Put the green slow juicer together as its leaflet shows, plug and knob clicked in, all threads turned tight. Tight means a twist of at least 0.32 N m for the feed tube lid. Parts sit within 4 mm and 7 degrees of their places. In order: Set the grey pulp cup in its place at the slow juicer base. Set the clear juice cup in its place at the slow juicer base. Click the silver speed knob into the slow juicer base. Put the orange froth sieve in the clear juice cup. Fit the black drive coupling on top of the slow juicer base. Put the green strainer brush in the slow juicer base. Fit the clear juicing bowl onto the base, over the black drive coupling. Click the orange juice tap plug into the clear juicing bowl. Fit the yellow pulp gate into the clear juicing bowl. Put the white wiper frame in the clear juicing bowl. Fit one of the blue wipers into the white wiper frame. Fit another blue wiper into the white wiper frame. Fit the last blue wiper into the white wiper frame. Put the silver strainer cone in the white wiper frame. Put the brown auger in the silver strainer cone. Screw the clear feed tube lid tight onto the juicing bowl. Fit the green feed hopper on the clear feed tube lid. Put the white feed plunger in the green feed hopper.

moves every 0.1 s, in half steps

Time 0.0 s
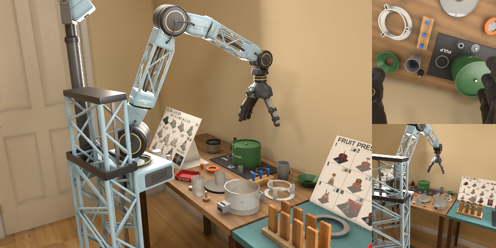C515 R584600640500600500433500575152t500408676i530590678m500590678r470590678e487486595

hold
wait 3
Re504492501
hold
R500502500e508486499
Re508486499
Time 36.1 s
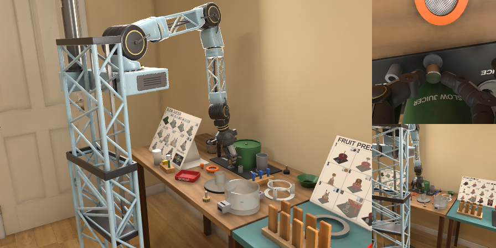C515 R554662677523597512469495595020t500476675i530598675m500520677r470595677e526481681

hold
hold
hold
R498500500
R498504500500500498500
R498508500499500494500
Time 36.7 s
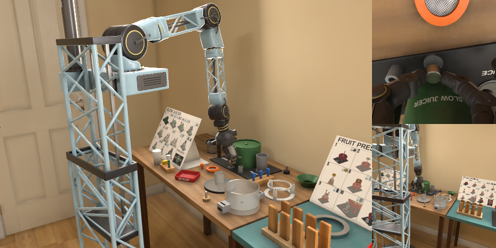C515 R554662677524596512470495595020t500476675i530598675m500520677r470595677e526481681

R498512500
R498512500
R500512500
R500510500
R500510500
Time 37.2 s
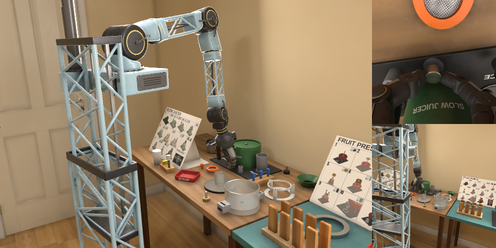C515 R554665677526596512470496595020t500476675i530598675m500520677r470595677e523485685

R500512500
R500512498
R500510500
R500500500
hold
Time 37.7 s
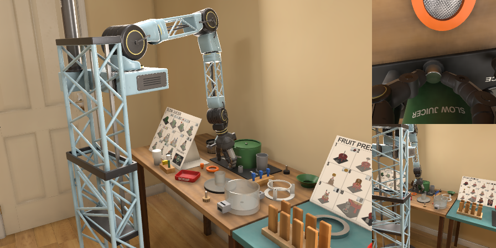C515 R554666677526596512470496595020t500476675i530598675m500520677r470595677e524487685

R500500500
hold
hold
hold
R500508498
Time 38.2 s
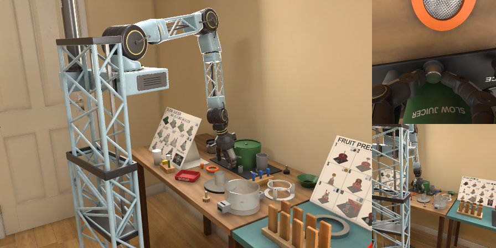C515 R554667677526596512470496595020t500476675i530598675m500520677r470595677e524487685

R500514498
R498518498
R500522500
R498522500
hold
R498514500
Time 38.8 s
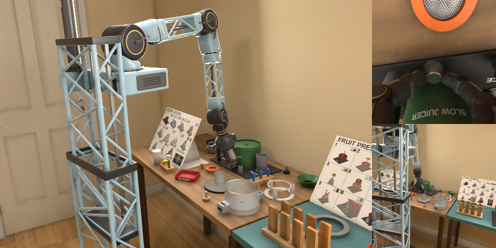C515 R554667677526596512470496595020t500477674i530598675m500520677r470595677e524488685

R498508500
R500506500
R498502498
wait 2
R500500500
hold
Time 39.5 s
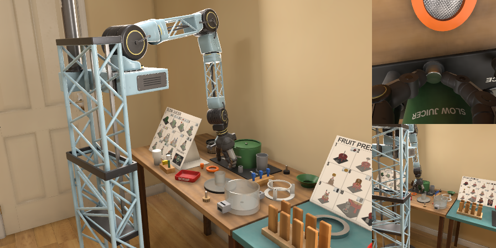C515 R554667677526596512469496595020t500477675i530598675m500520677r470595677e524487685

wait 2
Rt500527488i500499500m500459478
Rt500512496m500481493
Rt500499500i500501500m500499500
Ri500501500m500501500
hold
Rt500500499
Rt500498500m500501500
Rt500494500i500506497m500506500r500507497
Rt500492501i500515491m500508500r500517491
Ri500520487r500521487
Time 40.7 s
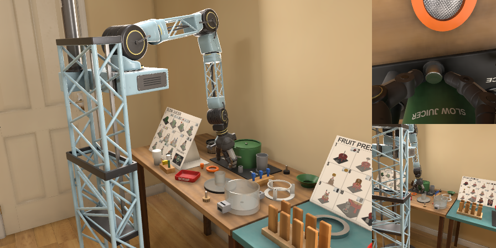C515 R554667677526596512470496595036t500469675i530606671m500528678r470605672e524487685

Rt500497501i500518488r500519487
Ri500512491m500501500r500513491
Ri500508493r500510492
Rr500506495
Ri500504497r500503497
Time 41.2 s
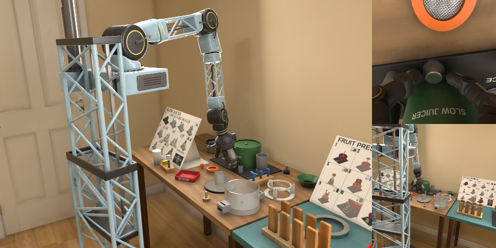C515 R554667677526596512470496595040t500467676i530621661m500530678r470622660e524487685

Ri500505496r500504496
R500492500t500497500i500504496m500503501r500503497
R500474500t500493500m500507501r500504496
R494452499500504502500t500490500m500510500
R481432494499512504500t500488500i500503497m500512500
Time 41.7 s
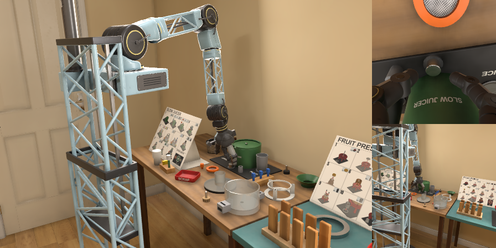C515 R553661677525596511471496596053t500461676i530621660m500538678r470622660e523482684

R461426489498526510500t500488500i500505496m500512500
R439444487496548520500t500487500m500512500r500503497
R426468482497566528500t500487500i500503497m500512500
R422486480499574530500
R428504481501568529500
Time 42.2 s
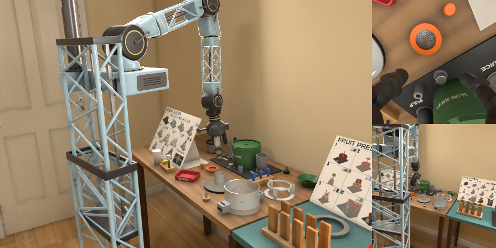C515 R537650672510599502519496598086t500445676i530625657m500554678r470621660e525467678

R436532484504554523500
R452550487503536517500t500499500r500503497
R473552491502518509500
R490536498
R498518500r500503497
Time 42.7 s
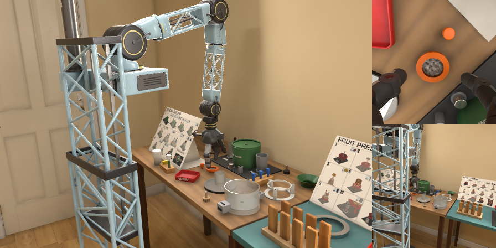C515 R529660670502600502540497592088t500444676i530625656m500554678r470620661e534475671

hold
Rr500503497
R500500500r500503497
Rt500501500m500499500r500506494
R500510500t500500499
R502522500t500504500i500498502m500494500r500506495
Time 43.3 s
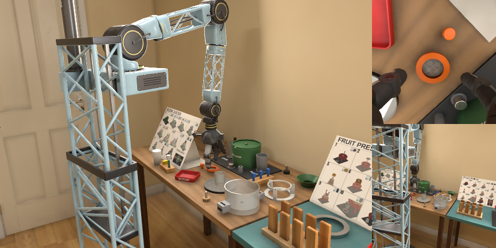C515 R529661670502600502540497592087t500444676i530625656m500554678r470618662e534477671

R500534500t500501500i500500501m500499500r500506494
R502538502m500499500
R498534500t500501500m500500499r500504496
R500526500m500499500r500505496
R500516500i500501499
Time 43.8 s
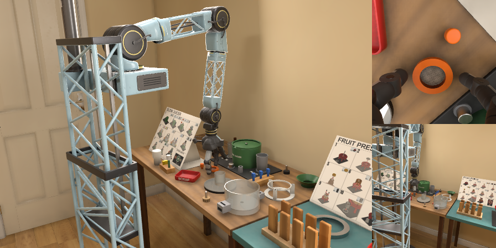C515 R529669670501600502540497592083t500446676i530624658m500551678r470621661e536485672

R500506500t500501500
Rr500501499
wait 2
Rt500503500m500497500
Rt500505500m500495500
hold
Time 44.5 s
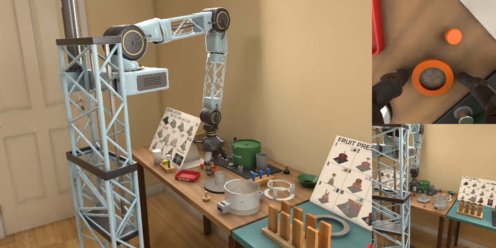C515 R529670670502600502540497592078t500448676i530623658m500549678r470625657e536486672

Rt500505500m500495500
Rt500505500m500495500
Rt500505500m500495500
Rt500505500m500495500
Rt500505500m500495500
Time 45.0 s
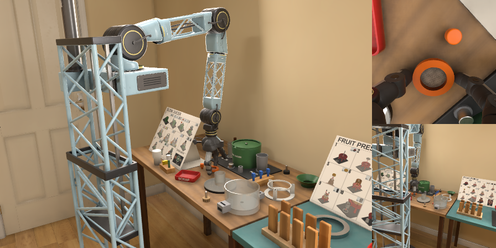C515 R529670670502600502540497592064t500455676i530623658m500542678r470625657e536486672

Rt500505500m500495500
Ri500501499m500493499r500499501
Rt500509499i500497502m500485497r500495504
Rt500514497i500493506m500477494r500493506
Rt500515497i500491507m500477494r500493506
Rt500517497i500493505m500476495r500492506
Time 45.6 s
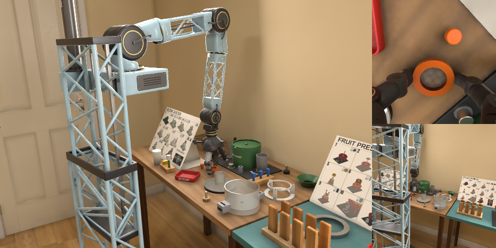C515 R529670670502600502540497592060t500457676i530615666m500539678r470618663e536486672

Rt500516497i500494504r500492506
Ri500493505r500492506
Ri500492505m500476494r500492505
Rr500492505
Ri500497502
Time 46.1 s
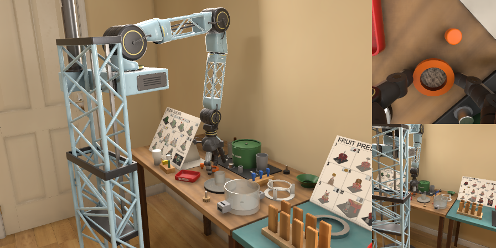C515 R529670670502600502540497592060t500457676i530604672m500540678r470605671e536486672

Ri500497501r500494503
hold
Ri500498501r500495503
R500492500i500496502r500495502
R500474500
R504448503
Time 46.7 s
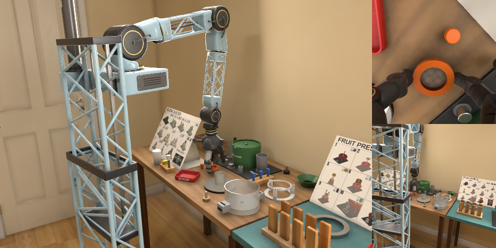C515 R529667670502600502540497592060t500457676i530599675m500540678r470597675e535484672

R507418507i500497501r500497501
R511396516500500502500
R518382524
R526380535500502502500i500498501
R536388549500504500500
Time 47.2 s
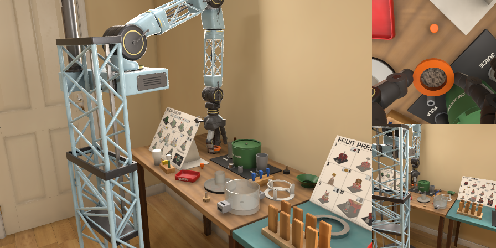C515 R533640676501600503541497591060t500457676i530596676m500540678r470595676e529459668

R547408567500504500500
R559440586500506500500
R569472600500508502500
R574500607500508502500
R574518607500508500500
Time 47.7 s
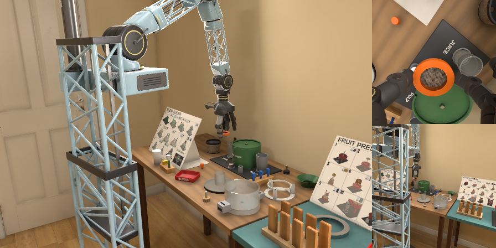C515 R549630699500600502546498589060t500457676i530595676m500540678r470595676e522450671

R569532600500506498500e491566549
R561540588500506498500
R547552567
R531554542
R515548519
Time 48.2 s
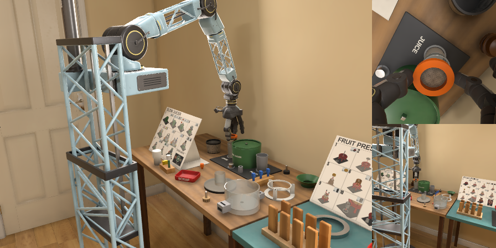C515 R561641716501600502549498587060t500457676i530595676m500540678r470595676e521468681

R503532505
R498516500
R498506498
hold
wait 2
R502502500
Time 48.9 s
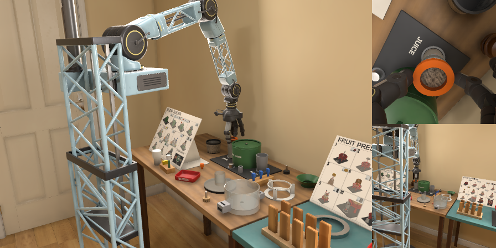C515 R561644717501600502549497587060t500457676i530595676m500540678r470595676e522472682

R502508498500500498500
R502512498
R500512500
R502510500
R500510500
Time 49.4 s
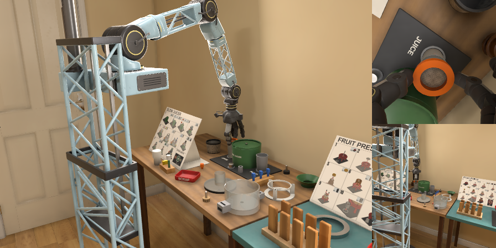C515 R562647717502600502549497587060t500457676i530595676m500540678r470595676e523474682

R500510500
R500510500
R500512500
R500512500
R500508500
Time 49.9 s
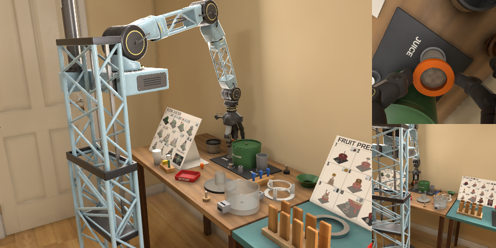C515 R562650717502600502549497587059t500457676i530595676m500539678r470595676e523476683

R500500500
hold
R500500500
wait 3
Rt500512498m500482496
Rt500504499m500494499
Rt500499500m500501500
hold
Rt500499500
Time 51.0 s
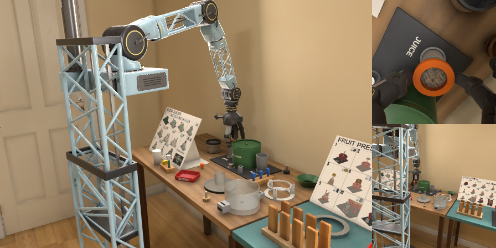C515 R562650717502600503549497587064t500455676i530595676m500542678r470595676e523476683

Rt500499500m500501500
Rt500497500m500502500
Rt500493500i500510495m500507500r500510495
Rt500492500i500517491m500509500r500519489
Rt500495500i500521487m500506500r500520489
Ri500519487r500519487
Rr500512491
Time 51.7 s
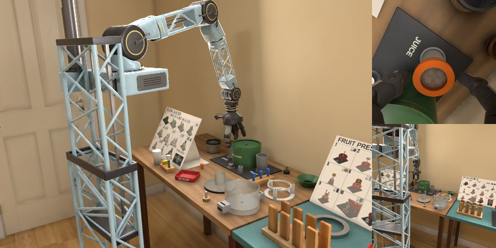C515 R562650717502600503549497587078t500448676i530618663m500550678r470617663e523476683

Ri500509493r500509493
hold
Ri500503497
Rr500501499
hold
Ri500504497
R500488500t500504500i500503497m500497500
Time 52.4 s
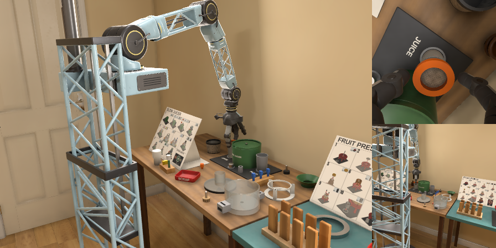C515 R562650717502600503549497587078t500448676i530623658m500550678r470625657e523476683

R500466498t500507500m500493500
R499444484500498500500t500510500m500490500
R498432457500494500500t500512500m500488500
R503438429500490500500t500512500m500488500
R514452411500484502500t500512500m500488500
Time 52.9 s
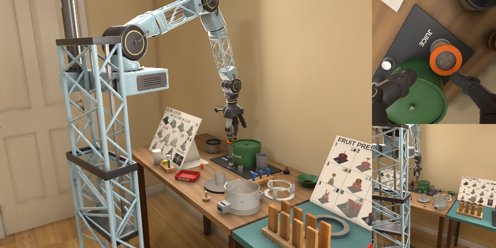C515 R562636707503600503544496590051t500462676i530625657m500536678r470625657e524463677

R531470396498478502500t500508500m500493500
R549482387498472502500t500504499i500498501m500493498r500498501
R568490382500466502500t500501500i500501500m500499500r500500499
R588496386500462502500t500503500m500496500r500501500
R602502397500460502500t500503500i500501500m500497500r500501500
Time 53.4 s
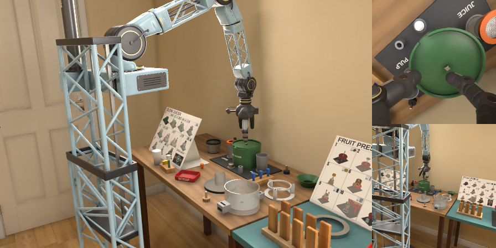C515 R577633679501600503518497598037t500468676i530625656m500528678r470624657e539457654

R612508409498460500500t500509498i500495504m500488497r500498502
R618514420500462500500t500502500i500499501m500499500r500500501
R621524427500464500500t500502500m500497500
R622538431500468500500t500499501m500505502
R621548441500472500500e549588434
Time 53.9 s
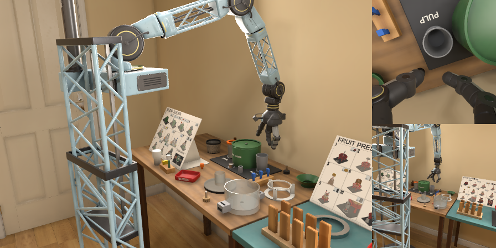C515 R607639660499600502486498599030t500472675i530624658m500524678r470624657e555469629

R604558452500478498500i500501499e540594450
R578566465500486498500
R546568480500492498500
R522556492
R506536501
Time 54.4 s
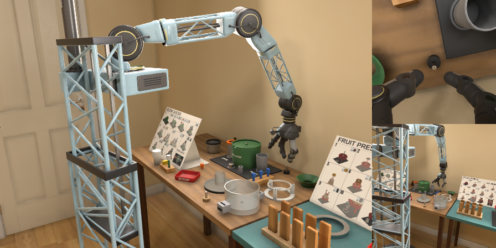C515 R622653653499600502477498597032t500471676i530625657m500526678r470624657e562490620

hold
hold
R500498500
hold
R500504500t500502500m500498500
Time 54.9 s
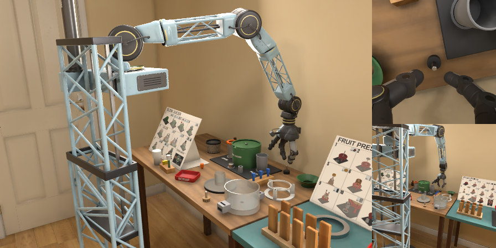C515 R622654653500600502477498597032t500471676i530625657m500526678r470624657e562492621

R500516502m500496499
R500530502t500511497i500495504m500483495r500496504
R500542502t500502500i500500501m500498500r500501500
R500548502t500508498i500498502m500489497r500498502
R500542502t500498501i500502498m500507502r500502498
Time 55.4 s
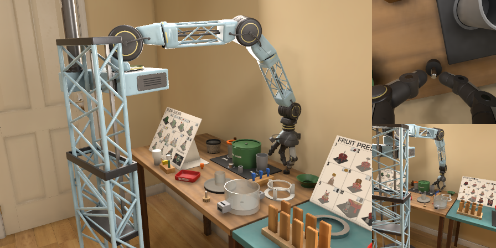C515 R622663654499600502477498597015t500478675i530623658m500516676r470623659e563499622

R500530500t500498501m500505502
R500514500500500498500r500502498
hold
Rr500503497
R500500500i500501500
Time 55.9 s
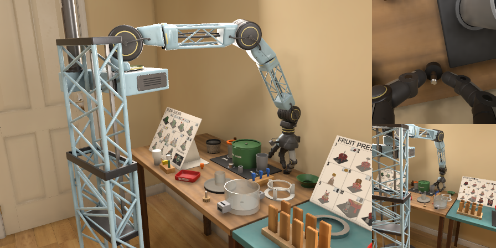C515 R622666654500600502477498597024t500476676i530624657m500522678r470622659e563503622

hold
Rt500503500m500496500r500502498
Rt500504500m500494500
Rt500504500
Rt500504500m500494500
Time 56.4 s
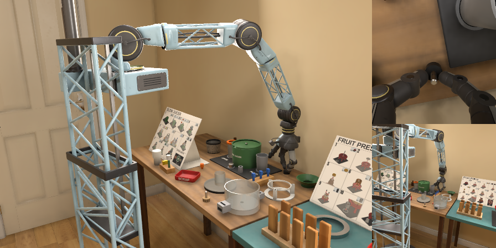C515 R622666654500600502477498597015t500479676i530625657m500517678r470622660e563503622

Rt500504500m500494500
Rt500504500m500494500
Rt500504500m500494499
Rt500501500m500497499
Rt500509496i500498502m500485493r500501499
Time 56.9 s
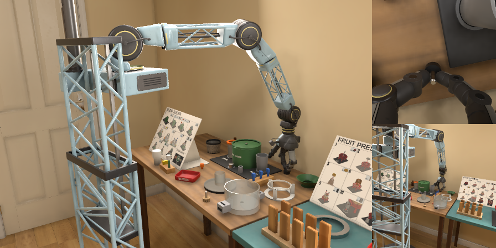C515 R622666654500600502477498597007t500482676i530625657m500512679r470621660e563503622

Rt500519491i500495505m500470484r500498502
Rt500527486i500492507m500460475r500494505
Ri500492507r500492506
Ri500492506r500491506
Ri500491506r500493505
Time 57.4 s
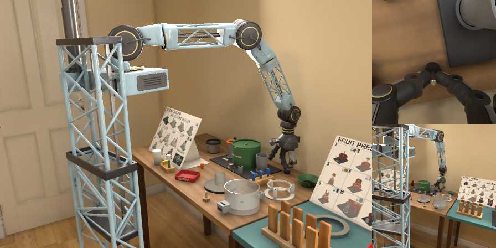C515 R622666654500600502477498597003t500484675i530614666m500510677r470611667e563503622

Ri500493505r500492505
Ri500492505r500492505
Ri500492505
Rr500494503
Ri500494503r500495502
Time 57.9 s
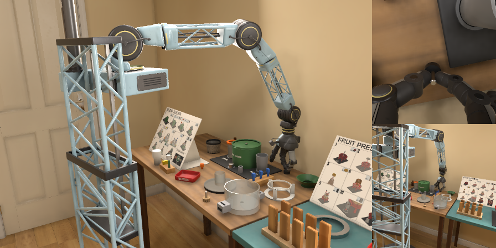C515 R622666654500600502477498597003t500484675i530604672m500510677r470602673e563503622

hold
R500488500i500496502r500495502
R500468500i500496502r500495502
R495436505
R486408512
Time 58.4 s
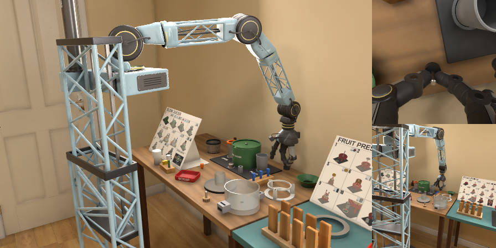C515 R621658654500600502477498597003t500484675i530598675m500510677r470595676e562497622

R474388522
R457382533500502502500i500498501
R438394548
R419414563500504502500
R405438576498506502500
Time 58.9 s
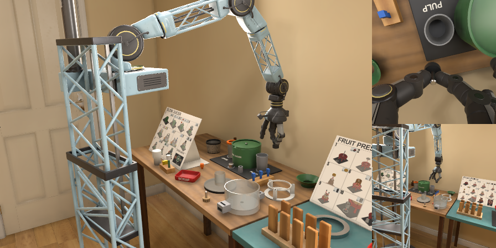C515 R607633665501600502479498598003t500484675i530596676m500510677r470595676e556469628

R398456581498506502500
R395474583500506502500
R396488581500506502500
R405500574
R419508564500504502500
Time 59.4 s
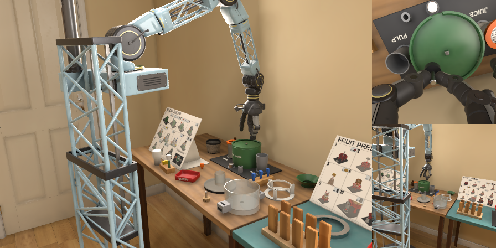C515 R583629685501600502483498599003t500484675i530596676m500510677r470595676e543457647

R445516545
R472526521
R493526505500500500500
R500516500
hold
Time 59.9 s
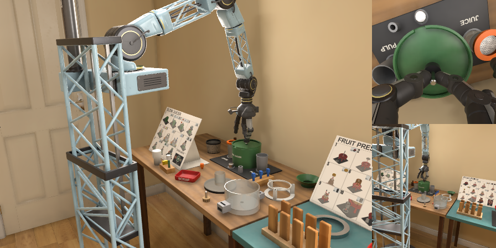C515 R577633689500600502485498599003t500484675i530596676m500510677r470595676e541460653

hold
hold
hold
R498502500502500500500
R498506500506500499500
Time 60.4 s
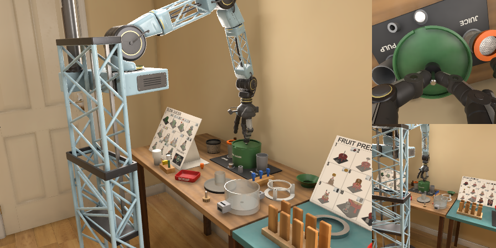C515 R577634689500600502484498599003t500484675i530596676m500510677r470595676e541460653

R498508500
R500510500
R500510500
R500510498
R502508498
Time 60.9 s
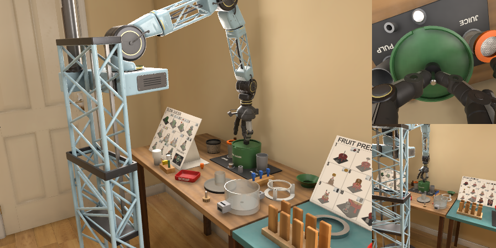C515 R577636689501600504484496599003t500484675i530596676m500510677r470595676e542462652

R500500500
hold
hold
hold
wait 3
R500502500500492500500
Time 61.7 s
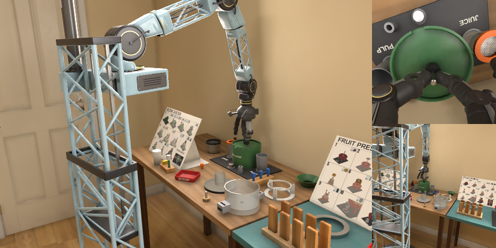C515 R577636689501600504484496599003t500484674i530596676m500510677r470595676e542462652

R500504500500482500500
R500506500500474500500
R500506500500470500500
R500506500500470500500
R500508500500470500500
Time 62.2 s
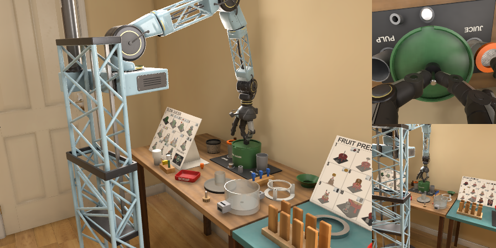C515 R577636689500600504463496593003t500484674i530596676m500510677r470595676e544463649

R500508500500476500500
R500508500500482500500
R500508500500488502500
R498506500500488502500
R498508500500490500500
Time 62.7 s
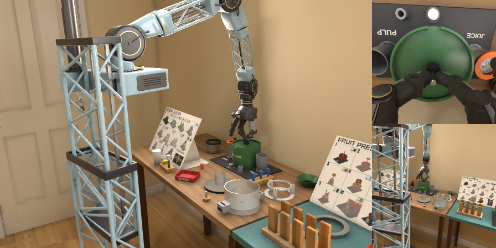C515 R577636689499600504451496587003t500484674i530596676m500510677r470595676e546464647

R500500500500500500500
hold
hold
R500500500500500500500
hold
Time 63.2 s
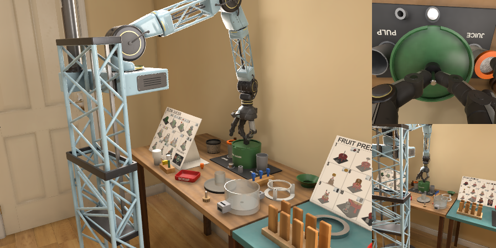C515 R577636689499600504453496588003t500484674i530596676m500510677r470595676e546463647

R500502500500502500500
R500502500500518500500
R500502500500540500500
R498504500500550500500
R498508500500548500500
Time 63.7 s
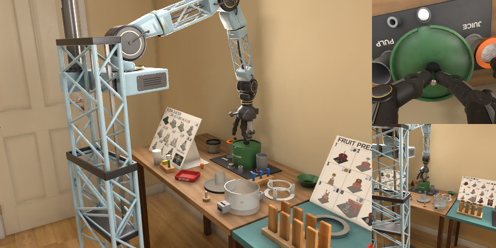C515 R577636689500600504477496597003t500484674i530596676m500510677r470595676e544463650

R498518500500532500500
R498526500
R500526500
hold
R498514500
